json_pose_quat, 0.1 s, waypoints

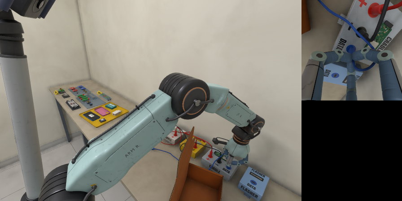R 576 -176 73, 8 7 -99, 100 -2 8, 2, tips 0 -7 132, 10 3 133, -9 4 133. Base. Camera -32 -291 629, 61 67 -43, 74 -67 1
{"arm": {"position": [0.576, -0.176, 0.073], "rotation": [0.004, 0.712, 0.701, 0.051], "gripper": 0.002, "thumb": [0.000, -0.007, 0.132], "index": [0.010, 0.003, 0.133], "middle": [-0.009, 0.004, 0.133]}, "base": [0.000, 0.000, 0.000]}

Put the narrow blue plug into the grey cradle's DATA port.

{"arm": {"position": [0.576, -0.176, 0.071], "rotation": [0.002, 0.712, 0.701, 0.051], "gripper": 0.017, "thumb": [0.000, -0.015, 0.133], "index": [0.015, 0.009, 0.133], "middle": [-0.014, 0.008, 0.133]}}
